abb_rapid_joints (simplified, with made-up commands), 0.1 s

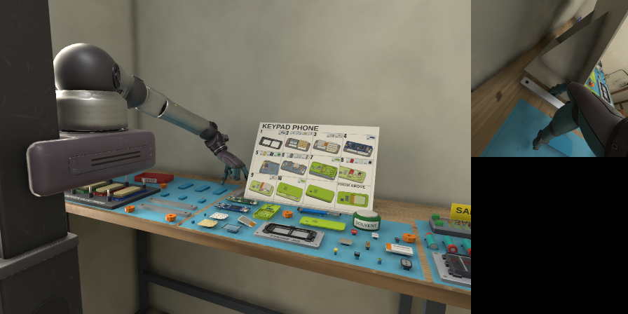R joints -32 93 -62 51 33 61 91, 687 -13 823, 0 0 -100, 3 -100 0, 96, tips 15 -11 123, 23 106 124, 6 105 125, -10 40 66, -21 40 59. Torso joints 766. Base. Camera -346 -515 1130, 89 43 -17, 44 -90 2
MoveAbsJ [-32.3,92.5,-62.5,50.8,33.2,61.4,90.7], v10, fine, tool0;
g_MoveTo 96.0;
Set_thumb [14.9,-11.4,122.9];
Set_index [23.3,105.8,124.1];
Set_middle [6.0,105.5,125.1];
Set_ring [-9.7,40.0,66.1];
Set_little [-21.0,39.5,59.1];
Set_torso [766.4];
Set_base [0.0,0.0,0.0];

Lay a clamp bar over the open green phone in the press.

g_MoveTo 73.5;
Set_thumb [14.9,3.6,123.9];
Set_index [23.3,89.8,125.1];
Set_middle [6.0,93.5,125.1];
Set_little [-21.5,39.5,58.4];
Set_base [0.0,-0.2,0.0];
